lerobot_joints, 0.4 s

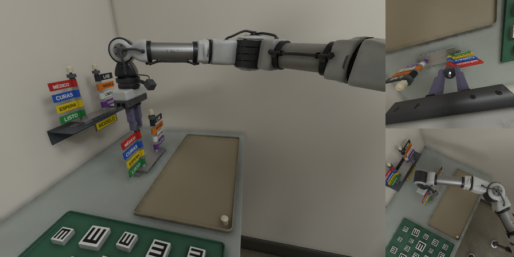R joints 10 95 -88 67 -86 93 -158, 822 260 171, 0 0 -100, -58 81 0, 25. Torso joints 658. Camera 256 467 381, 73 -57 -38, -63 -78 -5
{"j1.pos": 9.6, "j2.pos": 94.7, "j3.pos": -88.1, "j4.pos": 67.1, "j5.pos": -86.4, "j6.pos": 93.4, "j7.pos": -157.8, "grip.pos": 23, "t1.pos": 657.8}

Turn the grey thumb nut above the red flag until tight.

{"j1.pos": 9.6, "j2.pos": 95.3, "j3.pos": -88.8, "j4.pos": 67.2, "j5.pos": -85.7, "j6.pos": 93.0, "j7.pos": -123.1, "grip.pos": 0, "t1.pos": 657.8}
